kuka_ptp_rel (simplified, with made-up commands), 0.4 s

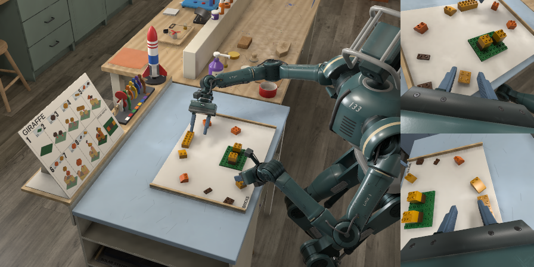R joints 68 42 -66 61 -70 65 -63, 626 -224 80, 26 65 -71, 93 -36 0, 48. L joints 34 31 -38 109 -119 70 -18, 481 49 66, 31 -65 -70, -90 -43 0, 48. Torso joints 307. Base. Camera 785 1240 1221, -9 -78 -62, -99 10 2

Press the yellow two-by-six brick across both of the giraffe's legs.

R: PTP_REL {A1 3.59, A2 -10.26, A3 0.58, A4 -24.32, A5 1.11, A6 6.90, A7 -13.72}
